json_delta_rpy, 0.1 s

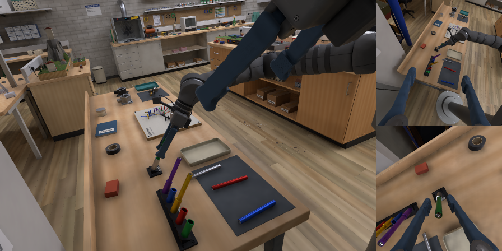R 727 -98 83, 46 34 -82, 37 -91 -17, 44. L 418 197 429, 50 -47 -73, -65 -76 4, 124. Camera 405 497 524, 29 -83 -47, -96 -28 -10

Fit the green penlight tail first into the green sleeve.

{"right": {"grip": 0.03}}
